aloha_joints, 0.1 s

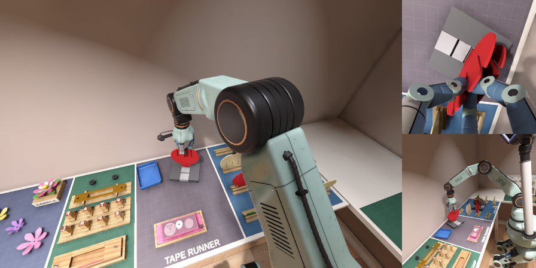R joints -13 30 81 -2 59 35, 537 125 146, 0 1 -100, 93 -36 0, 0, tips 0 -9 146, 6 4 145, -5 4 146. Torso joints 216. Base. Camera 55 187 689, 71 -20 -68, -28 -96 0
[-0.223, 0.524, 1.413, -0.036, 1.028, 0.608, 0.00, 0.000, -0.009, 0.146, 0.006, 0.004, 0.145, -0.005, 0.004, 0.146, 0.216, 0.000, 0.000, 0.000]

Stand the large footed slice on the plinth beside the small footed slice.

[-0.223, 0.538, 1.416, -0.037, 1.017, 0.606, 0.00, 0.000, 0.003, 0.139, -0.006, -0.004, 0.137, 0.008, -0.006, 0.136, 0.216, 0.000, 0.000, 0.000]
